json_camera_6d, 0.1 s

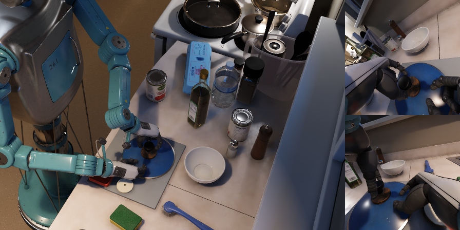R -121 182 1668, 38 -10 92, 85 44 -30, 9, tips 18 29 124, 16 64 124, 7 44 73. L -88 114 1673, -6 63 77, -92 26 -29, 21, tips 1 -23 125, 30 -75 126, 6 -43 72. Camera 1448, 6 -63 -77
{"right": {"position": [-0.121, 0.182, 1.668], "rotation": [0.377, -0.892, -0.251, 0.846, 0.442, -0.299], "gripper": 0.009, "thumb": [0.018, 0.029, 0.124], "index": [0.016, 0.064, 0.124], "middle": [0.007, 0.044, 0.073]}, "left": {"position": [-0.088, 0.114, 1.673], "rotation": [0.382, 0.731, -0.566, -0.922, 0.260, -0.287], "gripper": 0.021, "thumb": [0.001, -0.023, 0.125], "index": [0.030, -0.075, 0.126], "middle": [0.006, -0.043, 0.072]}}

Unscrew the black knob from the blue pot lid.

{"right": {"position": [-0.123, 0.185, 1.674], "rotation": [0.385, -0.890, -0.245, 0.846, 0.446, -0.291], "gripper": 0.014, "thumb": [0.015, 0.026, 0.124], "index": [0.016, 0.067, 0.126], "middle": [0.007, 0.044, 0.073]}, "left": {"position": [-0.087, 0.115, 1.673], "rotation": [0.383, 0.731, -0.565, -0.922, 0.260, -0.288], "gripper": 0.008, "thumb": [-0.005, -0.033, 0.124], "index": [0.035, -0.065, 0.126], "middle": [0.006, -0.043, 0.072]}}
